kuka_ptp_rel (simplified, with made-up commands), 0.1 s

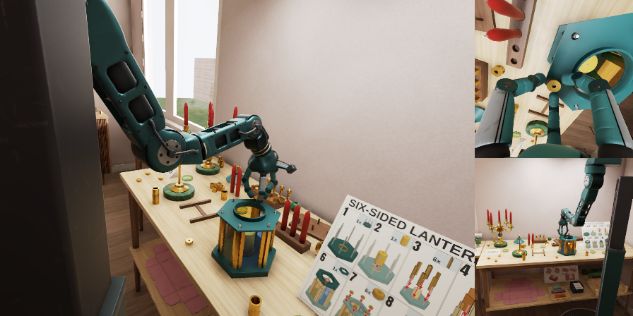R joints 55 22 81 -10 -64 -165, 344 -414 175, 0 0 -100, -36 93 0, 31, tips 0 -24 153, 20 12 152, -20 12 152. Torso joints 832. Base. Camera -343 -199 544, 93 -18 -33, -16 -98 9

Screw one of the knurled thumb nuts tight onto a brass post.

PTP_REL {A1 -0.07, A2 -0.18, A3 0.10, A4 -0.08, A5 0.07, A6 0.09}
GRIP(31.6)
SET_index({index_x 0.8, index_y 1.1, index_z 0.0})
